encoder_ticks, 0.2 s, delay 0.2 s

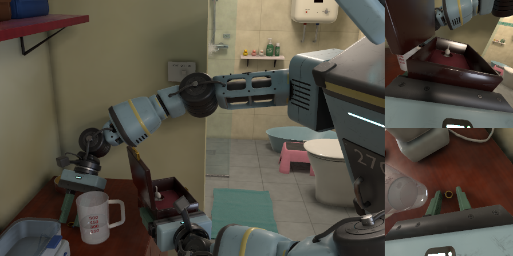R joints -66 142 49 36 -12 48 -79, 703 -424 800, 43 43 -79, 71 -71 0, 35. L joints 105 -4 -116 63 50 32 -148, 509 -247 885, 1 -100 -4, -100 -1 -3, 94. Torso joints 396. Camera 765 470 1354, -38 -86 -34, -91 40 1
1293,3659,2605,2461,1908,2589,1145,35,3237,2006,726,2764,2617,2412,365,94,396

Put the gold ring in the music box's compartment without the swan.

1293,3658,2603,2465,1911,2587,1143,12,3236,2007,728,2765,2617,2413,362,84,397
